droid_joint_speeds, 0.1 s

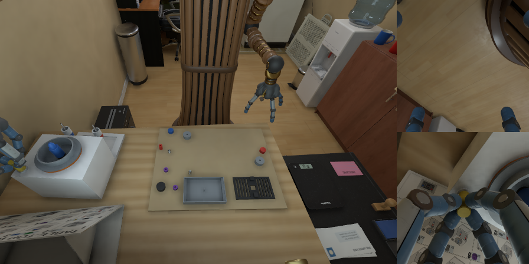R joints 60 90 -107 63 98 -74 -76, 742 -642 998, 0 0 -100, 21 98 0, 15, tips 0 -16 178, 18 0 178, 0 18 179, -16 0 179. L joints 0 -46 9 138 0 -92 95, 201 322 752, 0 11 -99, 20 -97 -10, 195, tips 0 110 179, 110 0 179, 0 -110 179, -110 0 179. Torso joints 421. Base. Camera 1036 -111 1492, -65 4 -76, 1 100 4

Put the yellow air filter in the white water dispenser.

[-0.01, -0.05, 0.00, -0.03, -0.03, 0.02, -0.01, 1.00, 0.000, 0.000, 0.000, 0.000, 0.000, 0.000, 0.000, 0.000, 0.000, 0.000, 0.000, 0.000, 0.00, 0.00, 0.00, 0.00, 0.00, 0.00, 0.00, 0.00, 0.000, 0.000, 0.000, 0.000, 0.000, 0.000, 0.000, 0.000, 0.000, 0.000, 0.000, 0.000, -0.001, 0.000, 0.000, 0.00]
